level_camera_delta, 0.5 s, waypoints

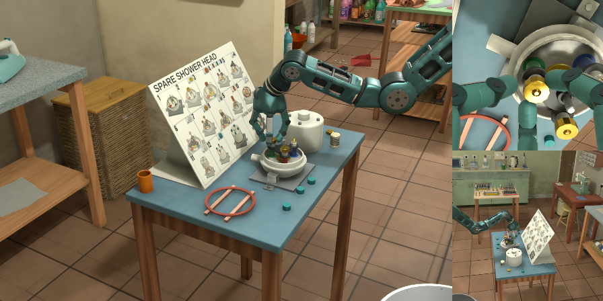R 107 659 1262, 1 100 0, 82 0 -57, 25, tips 0 -20 151, 24 14 154, -14 8 150. Base. Camera 766, -1 48 88, 100 2 0

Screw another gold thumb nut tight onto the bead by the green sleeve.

R518499506500502500496t500500500i493496497m498500500 B500500502
